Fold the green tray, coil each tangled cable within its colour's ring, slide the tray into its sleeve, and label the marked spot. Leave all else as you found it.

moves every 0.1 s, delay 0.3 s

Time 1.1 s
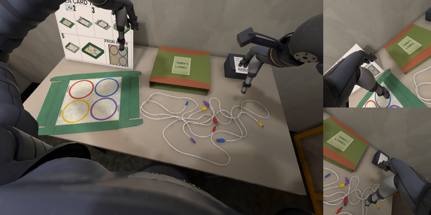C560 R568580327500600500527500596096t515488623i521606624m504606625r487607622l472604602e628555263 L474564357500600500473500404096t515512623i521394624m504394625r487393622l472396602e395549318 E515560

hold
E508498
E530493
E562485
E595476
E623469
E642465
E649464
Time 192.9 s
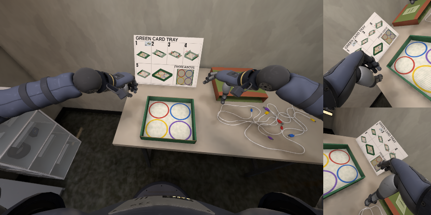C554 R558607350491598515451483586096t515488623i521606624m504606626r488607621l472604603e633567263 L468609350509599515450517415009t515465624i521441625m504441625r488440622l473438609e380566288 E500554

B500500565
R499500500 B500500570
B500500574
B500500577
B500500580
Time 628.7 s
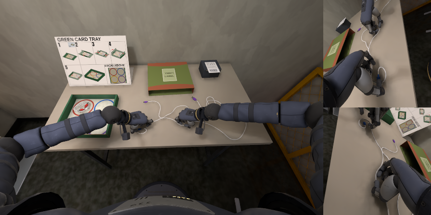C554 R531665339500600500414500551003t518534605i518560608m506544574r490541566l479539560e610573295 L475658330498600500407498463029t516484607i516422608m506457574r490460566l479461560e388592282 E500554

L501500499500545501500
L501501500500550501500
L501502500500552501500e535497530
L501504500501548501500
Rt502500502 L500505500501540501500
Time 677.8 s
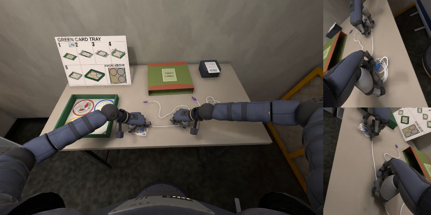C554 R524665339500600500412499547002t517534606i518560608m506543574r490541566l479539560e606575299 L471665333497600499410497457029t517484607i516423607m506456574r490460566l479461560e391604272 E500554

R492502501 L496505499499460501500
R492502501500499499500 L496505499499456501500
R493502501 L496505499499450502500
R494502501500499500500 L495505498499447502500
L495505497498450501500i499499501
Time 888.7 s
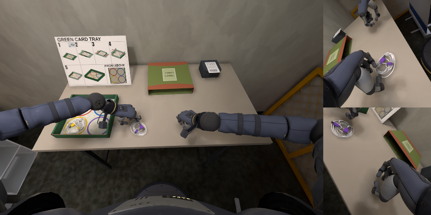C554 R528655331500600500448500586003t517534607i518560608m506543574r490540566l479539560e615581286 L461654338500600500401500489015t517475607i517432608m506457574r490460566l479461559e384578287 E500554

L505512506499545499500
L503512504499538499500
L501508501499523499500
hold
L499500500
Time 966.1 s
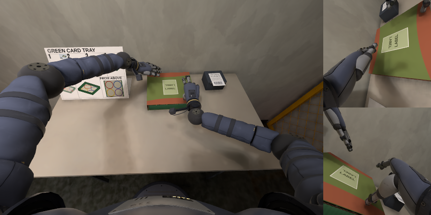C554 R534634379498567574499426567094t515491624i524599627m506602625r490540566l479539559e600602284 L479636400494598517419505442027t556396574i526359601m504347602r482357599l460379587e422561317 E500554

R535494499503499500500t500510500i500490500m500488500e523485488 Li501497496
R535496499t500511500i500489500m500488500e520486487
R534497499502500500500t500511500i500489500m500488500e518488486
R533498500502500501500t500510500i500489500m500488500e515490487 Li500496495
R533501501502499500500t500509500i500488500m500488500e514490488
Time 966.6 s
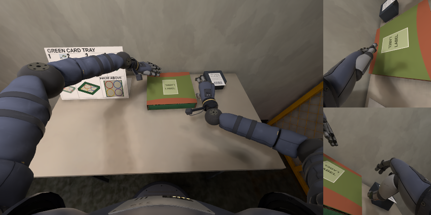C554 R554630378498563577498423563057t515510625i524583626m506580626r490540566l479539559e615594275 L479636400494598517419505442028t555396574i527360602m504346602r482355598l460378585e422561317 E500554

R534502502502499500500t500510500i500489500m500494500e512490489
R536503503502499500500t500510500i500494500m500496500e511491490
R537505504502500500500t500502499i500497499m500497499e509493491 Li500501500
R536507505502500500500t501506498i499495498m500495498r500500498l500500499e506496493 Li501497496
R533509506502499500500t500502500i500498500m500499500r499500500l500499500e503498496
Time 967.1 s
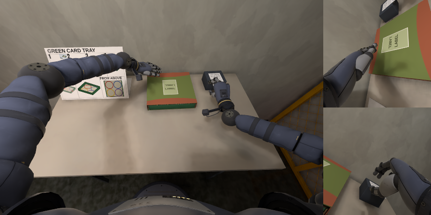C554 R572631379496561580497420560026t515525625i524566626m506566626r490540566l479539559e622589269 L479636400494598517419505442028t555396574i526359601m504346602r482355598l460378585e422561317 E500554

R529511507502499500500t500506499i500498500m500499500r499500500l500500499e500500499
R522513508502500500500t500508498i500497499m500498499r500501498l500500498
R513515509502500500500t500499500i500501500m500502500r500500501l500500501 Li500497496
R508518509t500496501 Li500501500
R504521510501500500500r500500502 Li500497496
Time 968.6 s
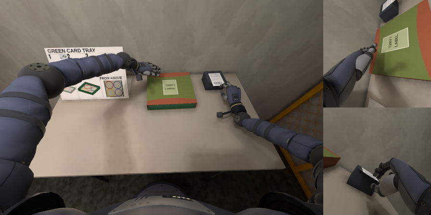C554 R591645387496556583496417556021t515529624i523564625m506565625r490540566l479539560e617593272 L479636400494598517419505442028t555396574i526360602m504346602r482355598l460378585e422561317 E500554

R498500518 Li501497496
R499500517
R499500514
R499500507 Li500497496
Li500501500
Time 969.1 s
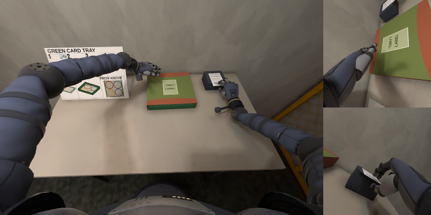C554 R591645396495556583496417556021t515529624i523564625m506565625r490540566l479539560e611595279 L479636400494598517419505442028t555396574i527360601m504346602r482355598l460378585e422561317 E500554

Li500497496
hold
Rt500504500i500496500m500496500
Li500497496
Rt500504500i500496500m500496500 Li500501500
Rt500503500i500496500m500496500 Li500497496
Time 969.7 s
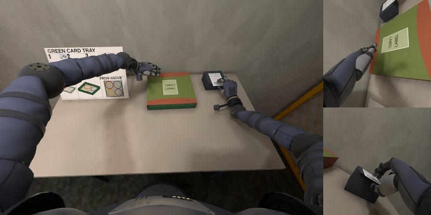C554 R590645398495556583496417556020t515529624i523564625m506565625r490540566l479539560e610595280 L479636400494598517419505442028t555396574i526359601m504346602r482355598l460378585e422561317 E500554

Rt500503500i500496500m500496500
Rt500503500i500496500m500496500
Rt500503500i500496500m500496500
Rt500503500i500496500m500496500 Li500501500
Rt500504500i500495500m500496500 Li501498497
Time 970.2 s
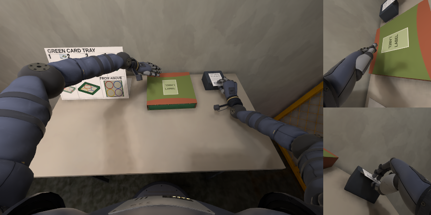C554 R590645398495556583496417556009t515534624i524558625m506558625r490540566l479539560e610595280 L479636400494598517419505442028t555396574i526360601m504346602r482355598l460378585e422561317 E500554

Ri500500499m500495500 Li501497496
Rt500502500i500499500m500499500
Rt500508497i499495498m500496497r500500499l500500499
Rt501510496i499494498r500500497l501500497
Rt501511496i498493498m500493497
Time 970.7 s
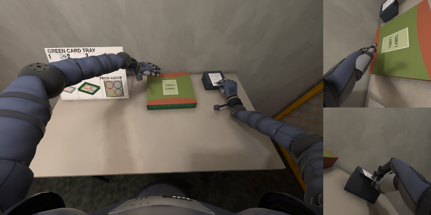C554 R590644398496556583496417556003t515536625i524554626m506554626r490540566l479539560e610595280 L479636400494598517419505442028t555396574i526360602m504346602r482355598l460378585e422561317 E500554

Ri498493498r500500497l501500497 Li500497496
Rt500510497i498492497m499493497r500500497
Rt501512496i498492497m499493496l500501498
Rt501513496i498492497m499492496r500501498l500501498
Rt502514495i498491496r500501498
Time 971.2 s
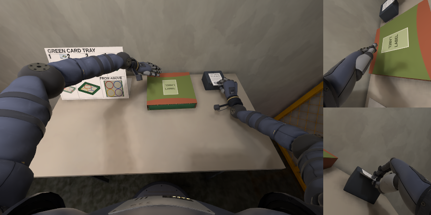C554 R590644398496556583497417556000t516539624i524553626m507554626r490540563l479539556e610595281 L479636400494598517419505442028t555396574i526360601m504346602r482355598l460378585e422561317 E500554

R500499500m499491496r500501498l500501498
R500491500498500500500t502515495i497490496r500501498
R500484500497500500500t502516494i497490496m500491495r500501498
R500480499497500500500t502516493i497489495l500501499
R500478498498500500500t502518493i497488495m500491495r499501498l500501498
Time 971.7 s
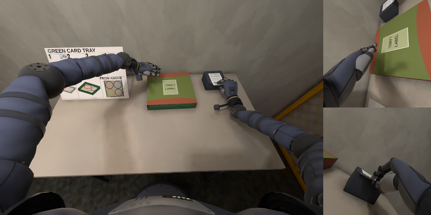C554 R590644398495556583497417556000t515540624i524552625m506553625r490541560l479540554e610595280 L479636400494598517419505442028t555396574i526360601m504346602r482355598l460378585e422561317 E500554

R500478497498500500500
R500479497498500500500
R500481497e511488496
R501481496499500500500
R501481494
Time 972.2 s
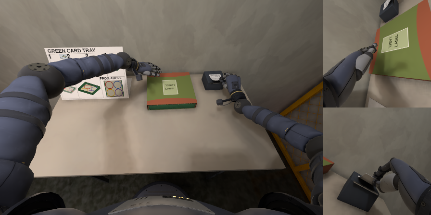C554 R590633397496560580497420560000t515541623i522551625m507551625r490542557l478542551e617589276 L479636400494598517419505442028t555396574i526360601m504346602r482355598l460378585e422561317 E500554

R500480493499500500500
R500481492
R500484494
R500492497
hold
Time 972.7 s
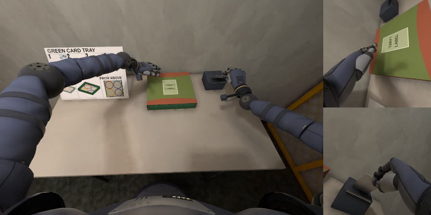C554 R590624395496561579497421561000t515541624i522551625m507551625r490542557l478542551e622584274 L479636400494598517419505442028t555396574i526359601m504346602r482355598l460378585e422561317 E500554

hold
R480498500 L495501495498500499500i500501500
R461496501e492503512 L490502491495500498500i500497496
R452496501e488505516 L487503489494500498500
R454498501e486506517 L487504489494500498500
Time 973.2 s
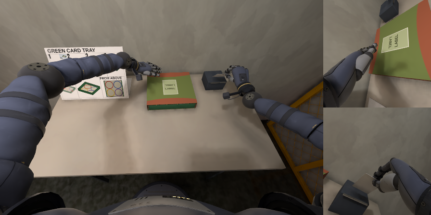C554 R591620393496562579497421561000t515541624i522551625m507551625r490542557l478542551e624582272 L479636400494598517419505442028t555396574i526359601m504346602r482355598l460378585e422561317 E500554

R454500501 L488503489494500498500
R453500502 L490503489494500498500
R453502502 L490503490494500498500
R453502502e477511519 L489504490494500498500i500501500
R452503502e474510520 L492502494i501497496
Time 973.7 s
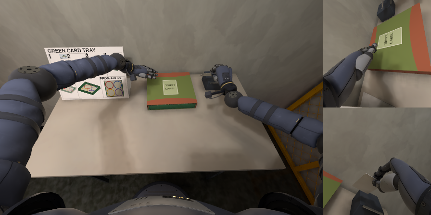C554 R568619394496561579497421561000t515541624i522551625m507551625r490542557l478542551e618585280 L473638394497600507419502441028t555396574i526359601m504346602r482355598l460378585e416562315 E500554

R451502503e471511519 L497500498499500499500
R453504502e468513518
R455505502500501500500e468512516
R457506502e468511514
R460507502e469510512 Li500501500
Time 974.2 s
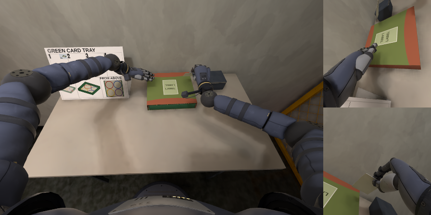C554 R543620395496562579497421561000t515541624i522551625m507551625r490542557l478542551e604592290 L469639390500600500419500441028t555396574i526360601m504346602r482355598l460378585e413564313 E500554

R463513501e468511509 Li500497496
R467517501e469511506
R479513500
hold
Li500501500
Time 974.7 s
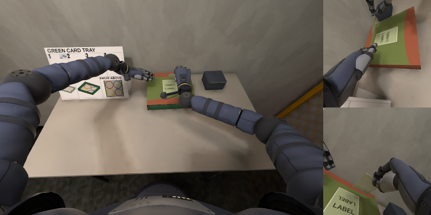C554 R520624397496562579497421561000t515541624i522551625m507551625r490542557l478542551e587598297 L469639390500600500419500441027t555396574i526361602m504346602r482355598l460378585e412564313 E500554

Li500497496
hold
hold
hold
L500500500i500501500
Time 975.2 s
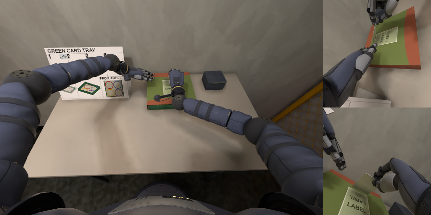C554 R515627397496562579497421561000t515541624i522551625m507551625r490542557l478542551e582600298 L469639390500600500419500441028t555396574i526360602m504346602r482355598l460378585e412564313 E500554

Rt502516494i498488495r500501499 Li501498497
Li501497496
hold
hold
Lt501502502
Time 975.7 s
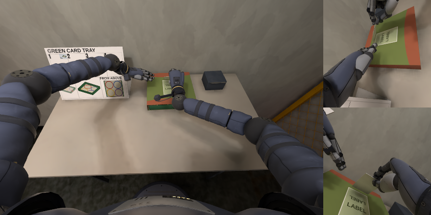C554 R515627397496562579497421561000t515541624i522551625m507551625r490543556l478542551e582600298 L469639390500600500419500441027t555396574i526361602m504346602r482355598l460378585e412564313 E500554

hold
Lt501502501
Lt501502500
Lt501502500
Lt501502499
Lt501502499
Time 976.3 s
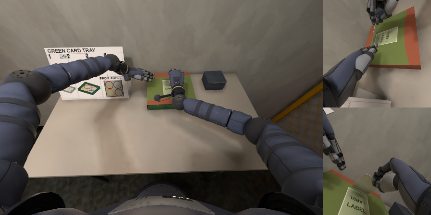C554 R515627397496562579497421561000t515541624i522551625m507551625r490543556l478542551e582600298 L469639390500600500419500441030t556398576i527360601m504346602r482355598l460378585e412564313 E500554

Lt501502499
Lt501502499
Lt501502499
Lt501503499
Lt503503500
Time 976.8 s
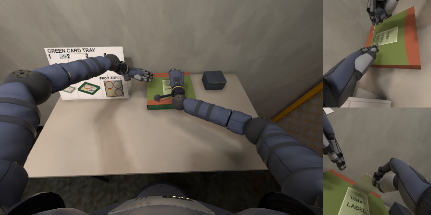C554 R515627397496562579497421561000t515541624i522551625m507551625r490543556l478542551e582600298 L469639390500600500419500441033t557401575i527360601m504346602r482355598l460378585e412564313 E500554

R500500500 Lt506504500
R499504500 Lt508504500i500497496
R498507500 Lt508505500
R499507500 Lt508505500
R500504500 Lt508505500
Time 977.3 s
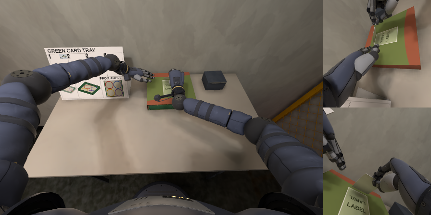C554 R515627397496562579497421561000t515541624i522551625m507551625r490543556l478542551e582600298 L469639390500600500419500441037t560405574i527360601m504346602r482355598l460378585e412564313 E500554

R500503500 Lt508506500
R500503499 Lt507506500
R500505496 Lt506506502
R500507492 Lt503508504
R500508490 Lt501508506
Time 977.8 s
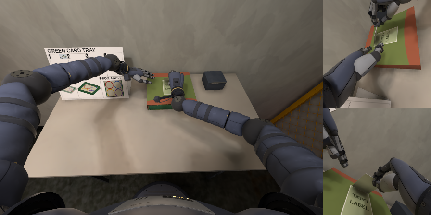C554 R515630397496561579497421561000t515541624i522551625m507551625r490543556l478542551e581601297 L469639390500600500419500441044t573412574i526359601m504346602r482355598l460378585e412564313 E500554

R501508490 Lt500507506
R501508492 Lt498505506
R501509493 Lt498503506
R500509493 Lt497502505
R501509493 Lt498502504
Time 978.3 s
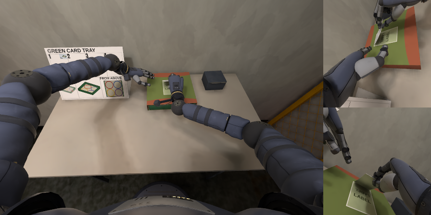C554 R515634393496561579497421561000t515541624i522551625m507551625r490543556l478542551e581603295 L469639390500600500419500441056t578424581i526359601m504346602r482355598l460378585e412564313 E500554

R500509494 Lt498502503
R500509495e500501499 Lt498501502
R500509496 Lt498501502
R501509497
R500510496
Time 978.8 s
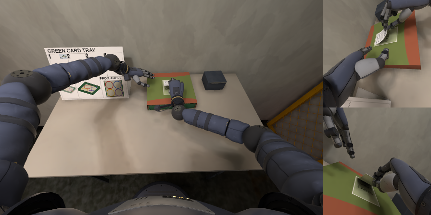C554 R515638390496562579497421561000t515541624i522551625m507551625r490543556l478542551e581605293 L469639390500600500419500441060t574428587i526359601m504346602r482355598l460378585e412564313 E500554

R500510497 Lt499501501
R500510497
R500509498
R500505498 Lt500500501
R500502499
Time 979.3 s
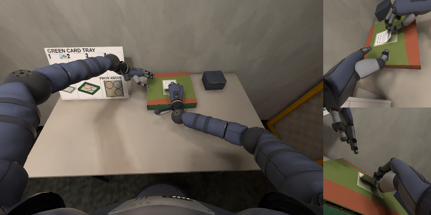C554 R515643388496561579497421561000t515541624i522551625m507551625r490543556l478542551e580607292 L469639390500600500419500441061t572429590i526359601m504346602r482355598l460378585e412564313 E500554

hold
hold
L514504502499501501500
L527508503498503502500
Rt503517493i498489495m498492496 L535509504498504503500
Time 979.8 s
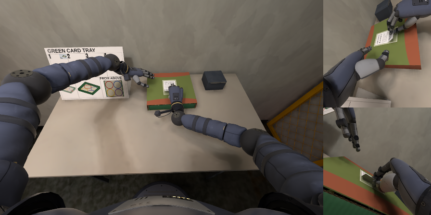C554 R515646387496561579497421561000t515541624i522551625m507551625r490543556l478542551e580607291 L469639390500600500419500441061t572429591i526359600m504346602r482355598l460378585e412564313 E500554

L533508504499504503500
L533508504499504503500
Rm500493497 L531509504498504502500
L523513503
L514515501
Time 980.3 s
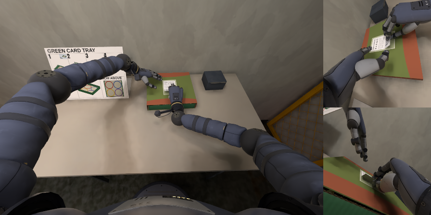C554 R515646387496561579497421561000t515541624i523551625m506551625r490543556l478542551e580607291 L483643392496600497416495446061t572429591i526359600m504346602r482355598l460378585e429568317 E500554

L507517500501500501500
L506515501
L504510500
hold
hold
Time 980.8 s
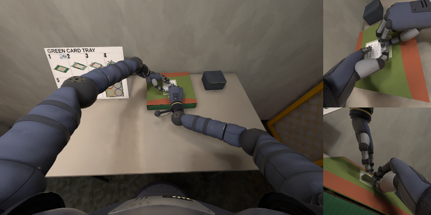C554 R515646387496561579497421561000t515541624i523551625m507551625r490543556l478542551e580607291 L492650393494600496415493448061t572429591i526359600m504346602r482355598l460378585e443574317 E500554

hold
Rt501508497i499494498m499496498
Rt501500500i500499500m500499500
Rt500499500i500502500m500502500
Rt500498500i500503500m500503500
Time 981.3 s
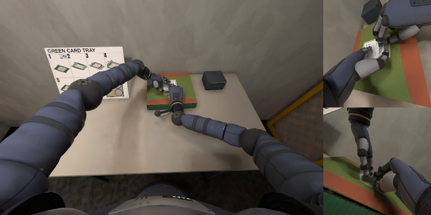C554 R515646387496561579497421561000t515541624i523551625m507551625r490543556l478542551e580607291 L493652393494600497415493448061t572429591i526359600m504346602r482355598l460378585e444575317 E500554

Rt500497500i500504500m500504500
Rt500493500i500507500m500507500r500499502l500499501
Rt500492500i500506500m500506500r500500504l501497503
Rt500492500r500499505l501498505
Rt500493501r500497505l500499503
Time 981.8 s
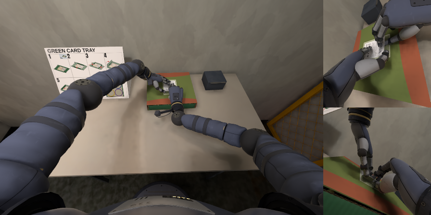C554 R515646387496562579497421561003t515537624i523555625m507555625r490543556l478542551e580607291 L493652393494600497415493448062t572429591i526359600m504346601r482355598l460378585e444575317 E500554

Rt499493501r500497504l500500502
Rt499492502r500498503l500500502
Rr500500502
Rr500500502l501500502
Rt500492502
